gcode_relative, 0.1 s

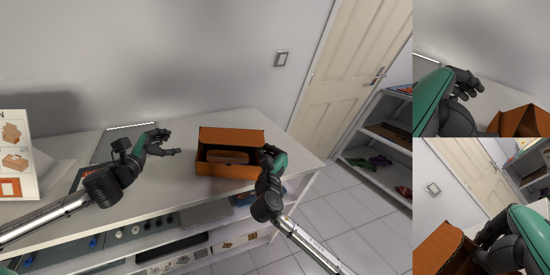R 536 -117 1026, 92 35 -17, 38 -91 15, 0, tips 15 38 125, 21 53 126, 5 51 124, -12 51 121, -27 49 110. L 474 183 1067, 66 -66 -36, -74 -64 -19, 65, tips 15 -7 124, 21 -87 125, 4 -87 125, -12 -88 122, -27 -89 109. Base. Head 9 33. Camera 118 14 1369, 79 12 -60, 15 -99 -1

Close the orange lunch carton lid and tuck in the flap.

T2 G91 G1 X1.7 Y-2.6 Z4.7 A3.5 B1.8 C-1.0 S68.6
T2 M100 (little) -0.1 -1.0 -0.6
